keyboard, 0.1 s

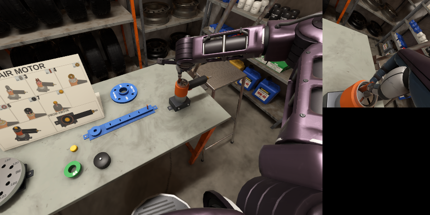R 79 386 471, 1 100 6, 17 -6 98, 0, tips 13 34 104, 14 46 105, 6 37 56, -8 35 50, -18 34 46. Base. Camera 581, 0 79 61, 100 0 0

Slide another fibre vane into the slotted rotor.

> f3
